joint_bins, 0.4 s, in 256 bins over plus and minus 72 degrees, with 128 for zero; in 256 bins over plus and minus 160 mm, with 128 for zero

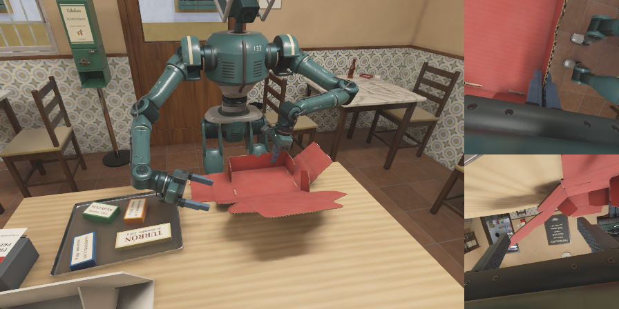R joints 53 38 -59 46 143 -70 78, 590 -218 933, 22 93 -29, -97 23 -2, 110. L joints 67 36 -86 110 72 -76 -17, 393 72 903, 1 -20 -98, -100 0 -1, 3. Torso joints 454. Base. Camera 1209 -271 1474, -83 17 -54, 20 98 1

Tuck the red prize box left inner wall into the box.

129 112 128 118 124 135 127 255 128 128 128 128 128 128 128 0 128 128 128 128
